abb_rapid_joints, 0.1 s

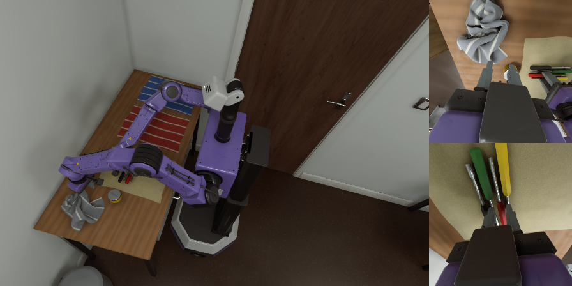R joints 116 -12 49 77 114 66 -41, 465 95 147, 0 0 -100, -100 1 0, 25. L joints 139 2 -2 84 18 -65 3, 574 276 251, 0 0 -100, -20 -98 0, 35. Torso joints 728. Base. Camera 81 652 1365, 0 -58 -82, -97 -19 14
T_ROB_R: MoveAbsJ [115.6,-12.5,48.6,77.0,114.4,66.0,-40.9], vmax, fine, tool0;
T_ROB_R: g_MoveTo 25.5;
T_ROB_L: MoveAbsJ [139.5,2.4,-2.4,83.6,17.6,-65.4,2.9], vmax, fine, tool0;
T_ROB_L: g_MoveTo 34.6;
Set_torso [728.0];
Set_base [0.0,0.0,0.0];

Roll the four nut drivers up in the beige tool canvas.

T_ROB_R: MoveAbsJ [117.2,-11.7,49.5,77.9,114.6,67.3,-41.4], vmax, fine, tool0;
T_ROB_L: MoveAbsJ [139.5,3.0,-1.5,83.6,16.3,-65.4,-0.4], vmax, fine, tool0;
Set_base [0.1,0.0,0.0];
